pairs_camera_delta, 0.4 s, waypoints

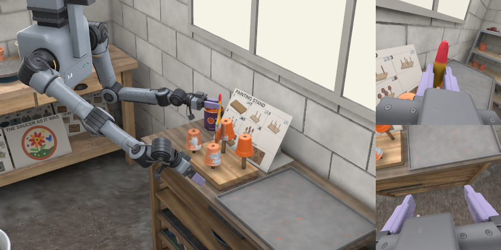R 21 189 1988, 55 49 67, 55 40 -74, 94. L 145 -96 2497, 93 18 -33, -38 44 -81, 20. Base. Camera 2300, -1 -88 -48

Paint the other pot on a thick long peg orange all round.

R: position x=+0 y=+0 z=+0 | L: position x=+6 y=-53 z=-21 rotation rx=+0.2 ry=+0.0 rz=-0.2 grip=-20 | base forward=+0 left=+0 turn_left=+0.0
